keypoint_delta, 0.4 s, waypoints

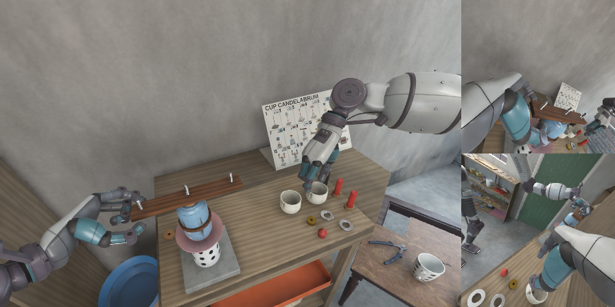R 206 453 442, -3 100 -7, -80 -7 -60, 28, tips 21 25 153, 22 92 155, 9 54 93. L -234 361 294, 87 37 31, 33 1 -94, 36, tips 23 -19 142, 23 -97 143, 8 -54 93. Camera 652, -6 59 80, 100 10 0

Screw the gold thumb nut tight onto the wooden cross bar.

R497613492496497531518503499t500500500i500500500m500500500 L500501500501500496498500505t500500500i500500500m500500500
